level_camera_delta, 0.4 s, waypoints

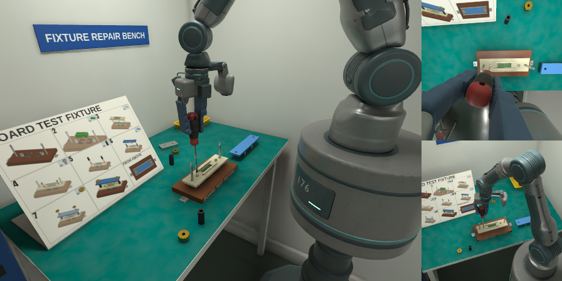R -40 268 649, -1 100 -1, 77 1 64, 30. Base. Camera 483, 0 43 90, 100 0 0

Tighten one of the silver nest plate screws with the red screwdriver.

R501510501500500500491 B500500500
